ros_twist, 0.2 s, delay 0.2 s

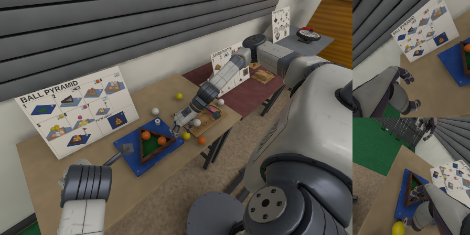R 411 -47 90, 1 0 -100, 47 88 0, 46, tips 15 16 124, 24 77 125, 6 78 125, -10 41 66, -21 39 59. L 470 339 194, 0 0 -100, -100 0 0, 50, tips 15 -14 124, 23 -79 125, 6 -79 125, -10 -40 66, -21 -39 60. Base. Camera 189 355 691, 37 -56 -74, -80 -60 6

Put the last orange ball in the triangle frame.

right_twist: {linear: {x: -0.123, y: -0.121, z: -0.056}, angular: {x: 0.01, y: -0.02, z: 0.45}}
right_gripper: {position: 0.046}
right_thumb: {thumb_x: 0.000, thumb_y: 0.000, thumb_z: 0.000}
right_index: {index_x: 0.000, index_y: 0.000, index_z: 0.000}
right_middle: {middle_x: 0.000, middle_y: 0.000, middle_z: 0.000}
right_ring: {ring_x: 0.000, ring_y: 0.000, ring_z: 0.000}
right_little: {little_x: 0.000, little_y: 0.000, little_z: 0.000}
left_twist: {linear: {x: 0.000, y: 0.000, z: 0.000}, angular: {x: 0.00, y: 0.00, z: 0.00}}
left_gripper: {position: 0.050}
left_thumb: {thumb_x: 0.000, thumb_y: 0.000, thumb_z: 0.000}
left_index: {index_x: 0.000, index_y: 0.000, index_z: 0.000}
left_middle: {middle_x: 0.000, middle_y: 0.000, middle_z: 0.000}
left_ring: {ring_x: 0.000, ring_y: 0.000, ring_z: 0.000}
left_little: {little_x: 0.000, little_y: 0.000, little_z: 0.000}
cmd_vel: {linear: {x: 0.000, y: 0.000}, angular: {z: 0.00}}
